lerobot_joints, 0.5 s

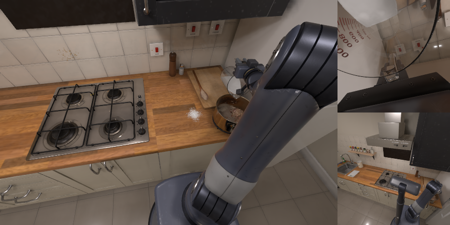R joints 43 27 102 128 42 -141, 558 -298 285, 97 -18 -14, 18 98 1, 22. Torso joints 566. Base. Head -10 52. Camera 15 139 675, 61 -11 -79, -17 -99 0
{"j1.pos": 42.7, "j2.pos": 26.7, "j3.pos": 101.9, "j4.pos": 128.1, "j5.pos": 42.1, "j6.pos": -141.0, "grip.pos": 20, "t1.pos": 566.3, "forward.pos": 0.0, "left.pos": 0.0, "turn_left.pos": 0.0, "pan.pos": -9.9, "tilt.pos": 51.9}

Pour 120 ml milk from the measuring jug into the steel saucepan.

{"j1.pos": 43.8, "j2.pos": 27.3, "j3.pos": 105.0, "j4.pos": 133.9, "j5.pos": 49.5, "j6.pos": -147.1, "grip.pos": 0, "t1.pos": 566.4, "forward.pos": 0.0, "left.pos": 0.2, "turn_left.pos": 0.0, "pan.pos": -9.9, "tilt.pos": 51.9}
